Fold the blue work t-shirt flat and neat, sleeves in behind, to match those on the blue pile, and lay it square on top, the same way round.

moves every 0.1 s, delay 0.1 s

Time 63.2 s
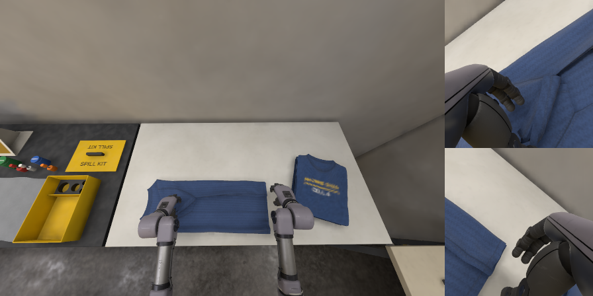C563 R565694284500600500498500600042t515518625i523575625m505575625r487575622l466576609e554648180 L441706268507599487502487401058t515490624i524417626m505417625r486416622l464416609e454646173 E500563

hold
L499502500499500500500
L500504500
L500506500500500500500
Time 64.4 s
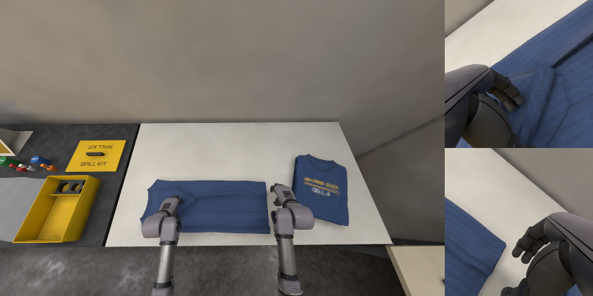C563 R565694284500600499498501600042t515518625i523575625m505575625r487575622l466576609e554648180 L441712267507599486502486401058t515490624i524417626m505417625r486416622l464416609e454646173 E500563

L502502492
L502501491
L502501492
L502500493500501500500
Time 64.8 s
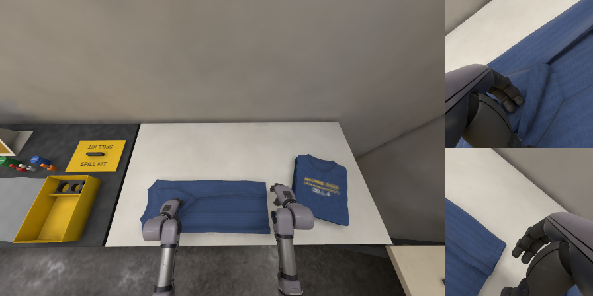C563 R565694284500600499498501600042t515518625i523575625m505575625r487575622l466576609e554648180 L442712265507599486502486401058t515490624i524417626m505417625r486416622l464416609e455645170 E500563

L502500492
L502501491500502500500
L502501491500502500500
L502500491500502500500
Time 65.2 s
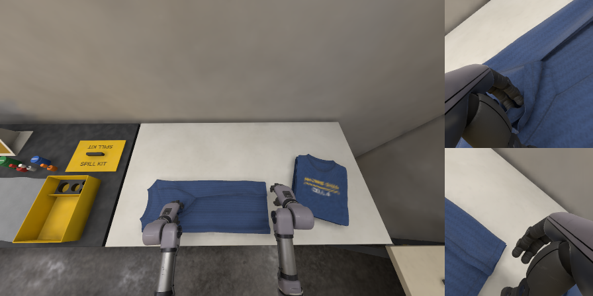C563 R565694284500600499498501600042t515518625i523575625m505575625r487575622l466576609e554648180 L443713261507599486500486401058t515490624i524417626m505417625r486416622l464416609e456643167 E500563

L502500491500503500500
L502500491500503501500
L502500491500503501500
L502500491500503500500
